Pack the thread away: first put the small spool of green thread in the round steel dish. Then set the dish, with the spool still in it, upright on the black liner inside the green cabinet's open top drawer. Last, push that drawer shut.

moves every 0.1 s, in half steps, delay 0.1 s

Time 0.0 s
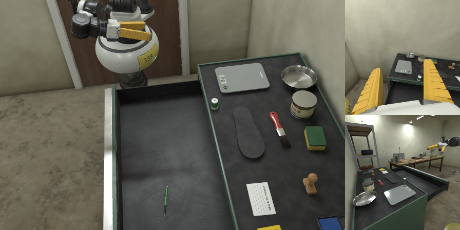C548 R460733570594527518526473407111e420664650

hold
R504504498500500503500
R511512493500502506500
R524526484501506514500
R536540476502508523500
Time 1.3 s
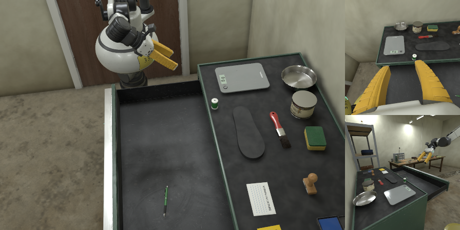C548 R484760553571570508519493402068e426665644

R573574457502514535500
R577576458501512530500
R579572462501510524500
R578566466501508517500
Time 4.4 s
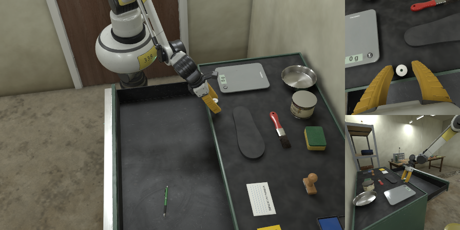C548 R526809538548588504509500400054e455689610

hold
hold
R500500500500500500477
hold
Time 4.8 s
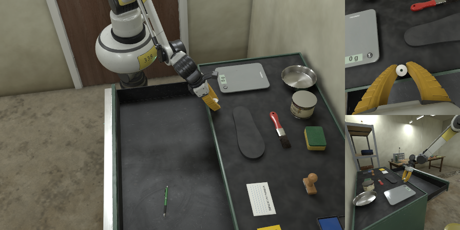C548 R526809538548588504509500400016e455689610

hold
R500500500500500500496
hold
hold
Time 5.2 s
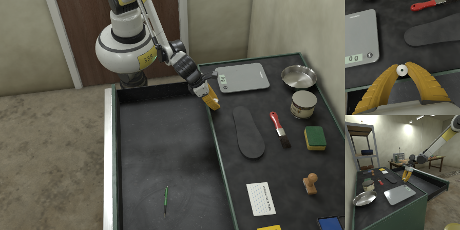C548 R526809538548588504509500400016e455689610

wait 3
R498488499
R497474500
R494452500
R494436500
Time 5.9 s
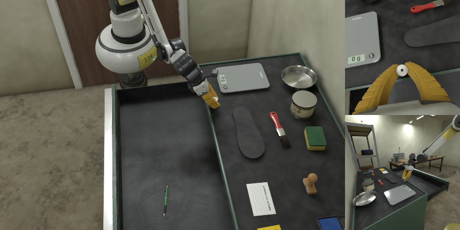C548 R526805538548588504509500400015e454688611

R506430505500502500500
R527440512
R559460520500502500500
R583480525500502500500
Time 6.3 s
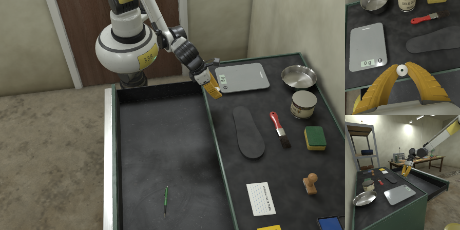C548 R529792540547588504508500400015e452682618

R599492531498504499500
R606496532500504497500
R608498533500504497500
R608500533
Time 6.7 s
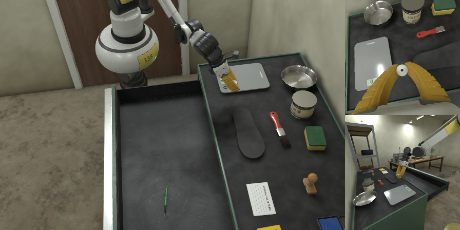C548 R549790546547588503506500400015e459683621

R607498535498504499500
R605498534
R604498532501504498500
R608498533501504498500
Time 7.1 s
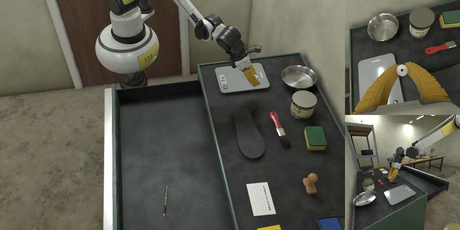C548 R570790553547588502504500400015e469687622

R608498533
R608500533498504499500
R608500533
R604498532500504497500
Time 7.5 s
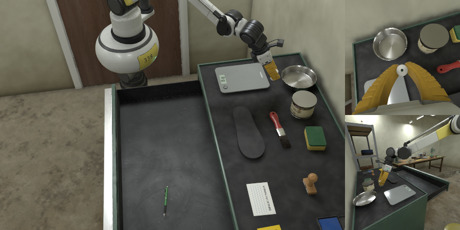C548 R593790560547588501501500400015e479695623

R598498530500504497500
R591500529
R577500523498502499500
R560498519500502497500
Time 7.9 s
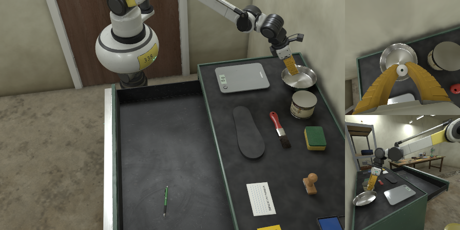C548 R612789566547588500499500400015e490706625

R538498511500502497500
R522500505
R510500501
R504500501
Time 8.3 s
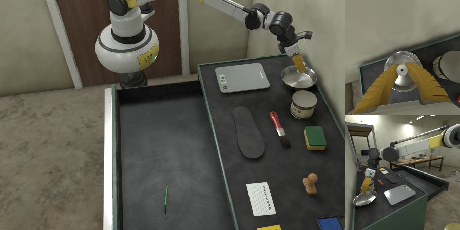C548 R620789568547588499498500400015e495713625

hold
R500500500
hold
hold
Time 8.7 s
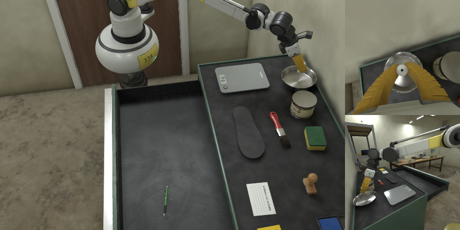C548 R620789568548588499498500400015e496713625

R500510500
R502524501
R502544504
R503558505
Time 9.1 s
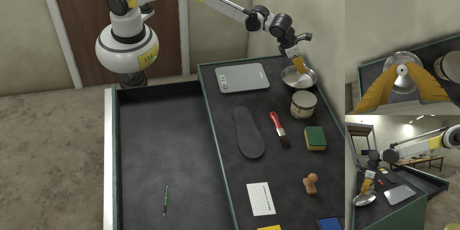C548 R620792569548588499498500400015e496714625

R502558504
R502548501
R500532500
R500522500500500500529
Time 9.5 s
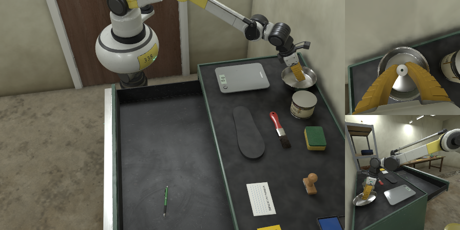C548 R621803569548588499498500400015e498718624

hold
R500504500
hold
hold
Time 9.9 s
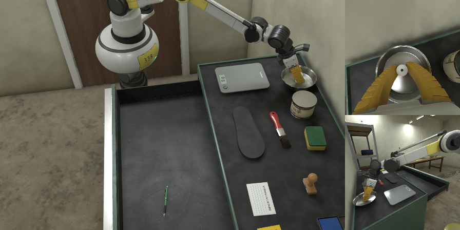C548 R621805569548588499498500400034e498719624

hold
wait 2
R497496500497498500500
R494490500493494502500
R490480499489488504500
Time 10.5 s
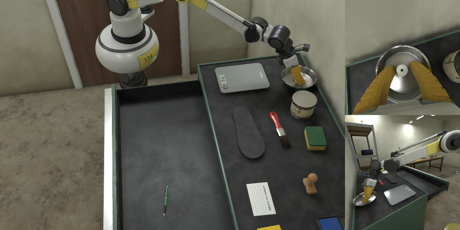C548 R621805569548588499499499400045e498719624

R487474500483482504500
R482466500479478506500
R480462502476474506500
R477462502474472507500
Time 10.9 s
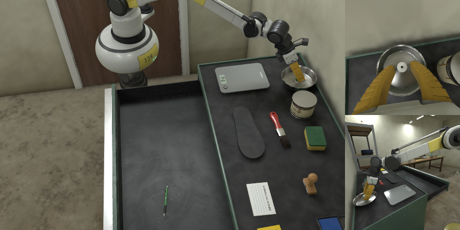C548 R618800569546589495510489401045e496713626

R478466505474472507500
R475474511475474508500
R474480515474474509482
R473490519472472508500
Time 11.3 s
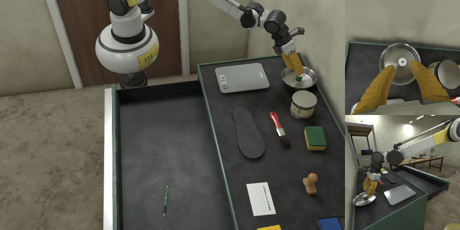C548 R613793570543589487530472409045e493705630

R472496524474472507500
R470502530475472508500
R469504531475474508500
R470506532475474508500
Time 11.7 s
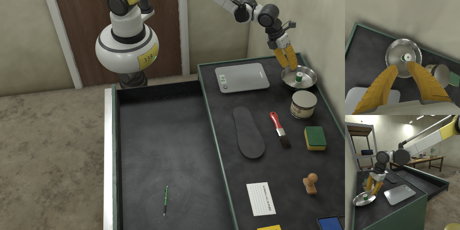C548 R607792575542588479549458423028e489696635

R470506532475474508500
R472506527478476508500
R478504523482480506500
R486502517488486505500
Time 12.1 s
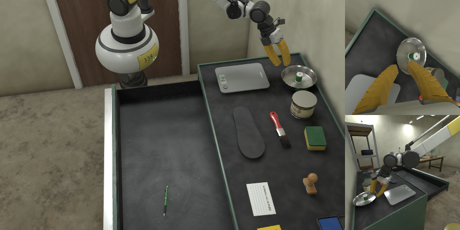C548 R601793581543585471563449442028e485690640

R492502509492492504500
R496502505
hold
hold
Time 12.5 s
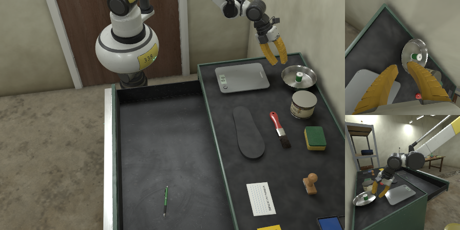C548 R599793584543584468568446450028e484688642

hold
R505510497
R509520492
R517536489
R523546485500498500500
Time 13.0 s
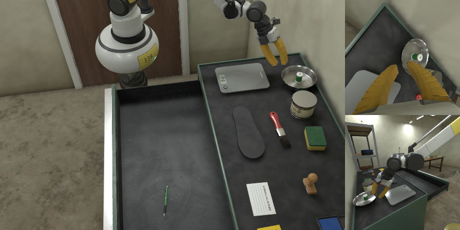C548 R600795583543585468568447450028e485690642

R524548484
R521540484
R515526489
R508518494
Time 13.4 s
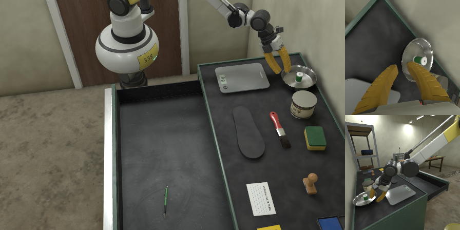C548 R605804580543585469569447451028e491697639

R504510495
hold
hold
R500500500500500500472
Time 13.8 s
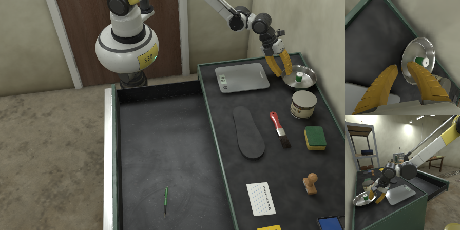C548 R606807579543585469569447451028e492699638

hold
hold
hold
hold
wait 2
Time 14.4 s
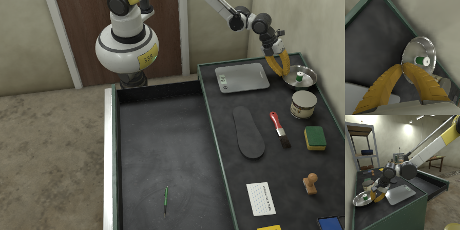C548 R606807579543585469569447451002e492699638

hold
R502490501498500499500
R502478501495500496500
R500460503495500493500
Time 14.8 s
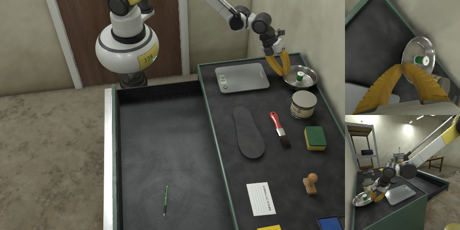C548 R606806579544584468568446450002e492699638

R499446502494500492500
R498442499494500492500
R498446499494500492500
R500460500
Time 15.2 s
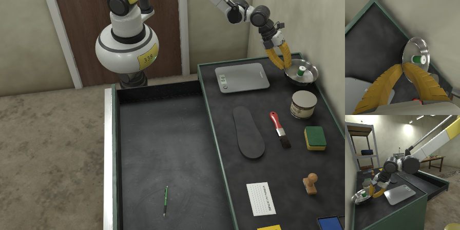C548 R606795579547581465566442452003e488694640

R500474500497500495500
R500488500
hold
hold
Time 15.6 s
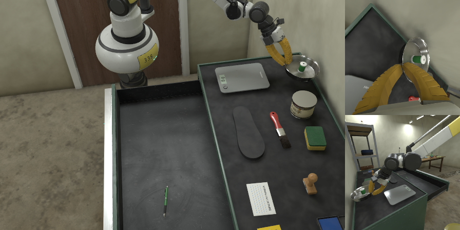C548 R606791579549579464564439453003e486691641

hold
R493498496
R481496492498502496500
R463492482497504495500
R444490474495506493500
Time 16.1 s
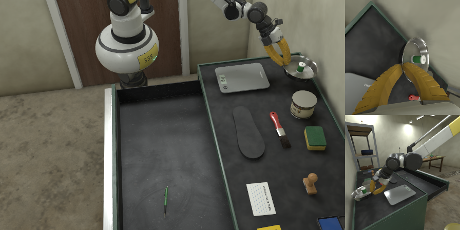C548 R603791578550579463563438453003e485690641

R426490464495508493500
R411490457494510495500
R402492452495512496500
R393496450497514497500
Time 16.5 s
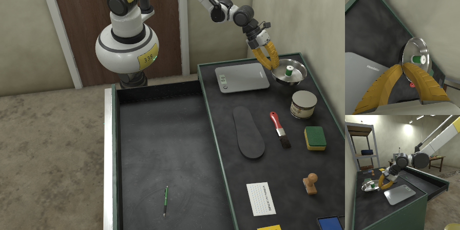C548 R588789570550576458558434452003e477684640

R395498448498514499500
R395498448500514500500
R396498449500516500500
R395498451499516502500
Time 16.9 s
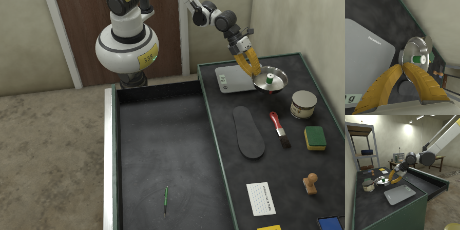C548 R566789560547575454553434446003e468678639

R393498450499514502500
R395498448499514502500
R395498448498514499500
R398498451498516499500
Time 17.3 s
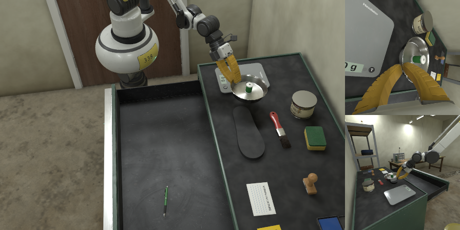C548 R545789549542575449547434441003e459674637

R395498448498516499500
R396500449499514502500
R398500451499514502500
R395498451499514502500
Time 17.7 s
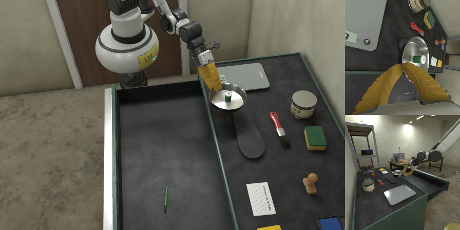C548 R523789539537575445541434437003e451672636

R396498449497514500500
R396498449497516500500
R395502448499516502500
R398510451500514500500
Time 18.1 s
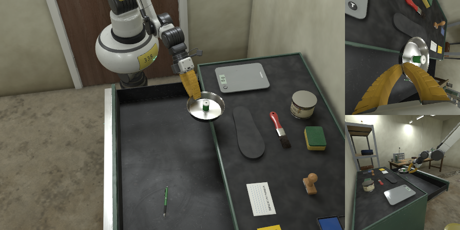C548 R502789529531575442535434433003e445671634

R399526452500512500500
R407544456499512502500
R422564463499510502500
R432582466
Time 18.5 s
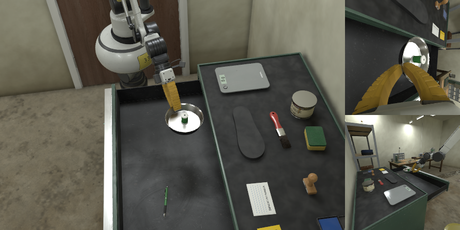C548 R482796519526575440529434431003e440673627

R447592473502504501500
R457602480503502503500
R464604483
R468602486504500501500
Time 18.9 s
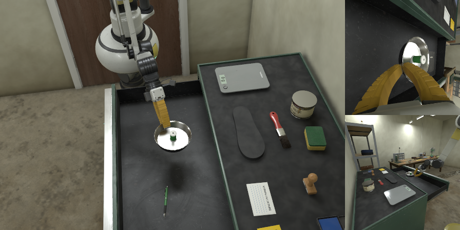C548 R472816514524576440528435430003e441684610

R472590490506500502500
R480580493506500502500
R488564495506500502500
R496548499506500502500
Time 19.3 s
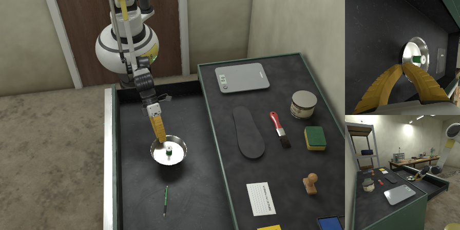C548 R467834511523578442529438427003e441698596

R499532502507500504500
R500526503509502505500
R499518502509500505500
R500514500507500504521
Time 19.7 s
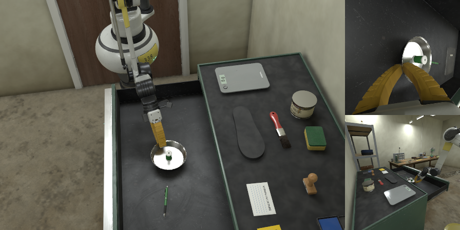C548 R466841512521582447530443424002e442704592

hold
hold
hold
hold
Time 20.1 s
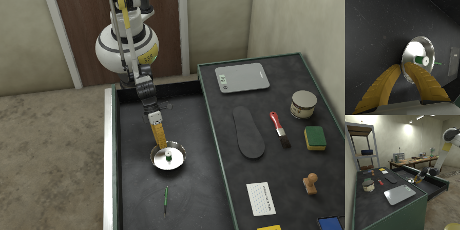C548 R466842512520584449531445422023e442705592

hold
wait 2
R498492506
R494480513
R489458525
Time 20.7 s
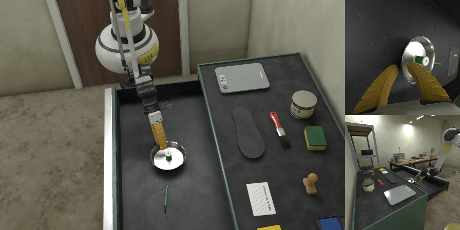C548 R466842512520584449531445422028e442704592

R483440533500502500500
R471428528503506500500
R457428514503510500472
R438432487503510500500
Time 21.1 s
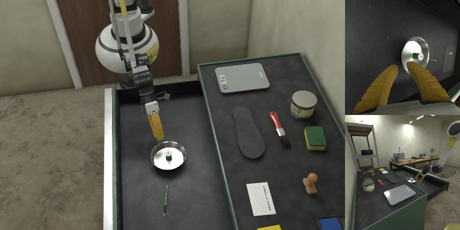C548 R463831517519584449530446421028e439694600

R425438465502510501500
R418446449502510501500
R416450445502512501500
R413454448502512501500
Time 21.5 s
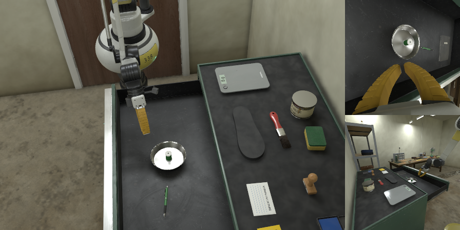C548 R448818512515585450524448418000e431685607

R408458451500512503500
R403468457499512502500
R399476468499510502500
R394486474502510501500
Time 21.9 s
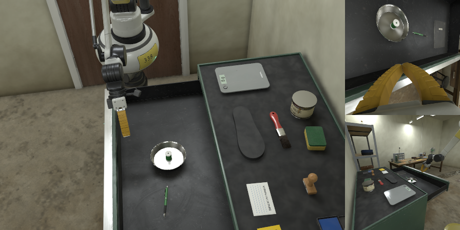C548 R430810502511586451518450415000e423683609

R392496480502512501500
R398512485502512501500
R413524492500508503500
R440544494500506503500
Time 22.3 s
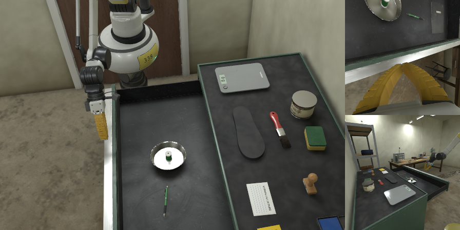C548 R408808498507587451512451414000e415685608

R466560497502504501500
R488566498502504501500
R500558500
R506542502
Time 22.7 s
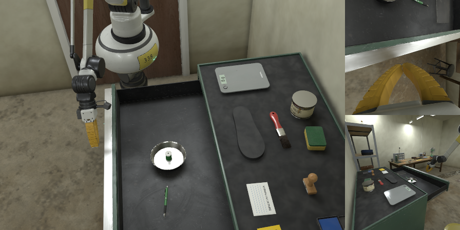C548 R400819497505587452509451413000e411691601

R504526501
R503512500
hold
hold
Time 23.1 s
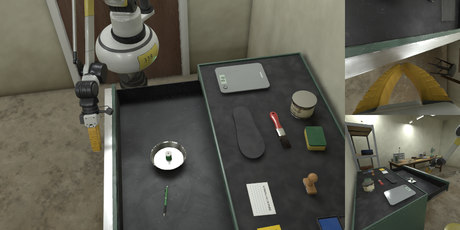C548 R400826497505587452509451413000e411695598

hold
R509500502
R519500503
R533500504
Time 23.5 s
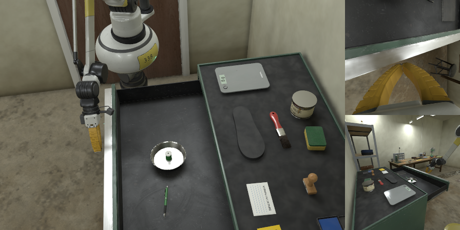C548 R401826497505587452509452413000e411695598

R543500505
R553500505
R567500507
R584500508
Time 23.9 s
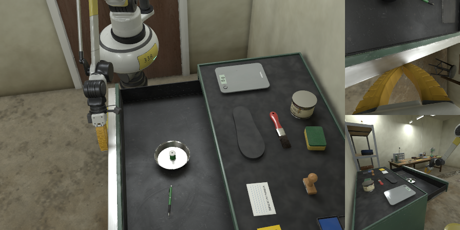C548 R410826498505588452509452413000e414695598

R597500509
R612500510
R620500512498500499500
R620500512
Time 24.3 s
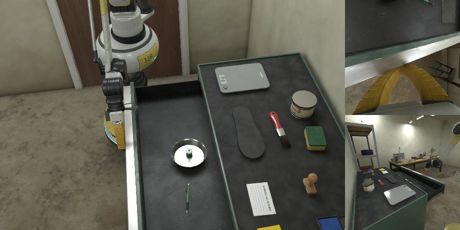C548 R429826500504587452509452413000e423693598

R620500512
R620500512
R622500511
R620500512
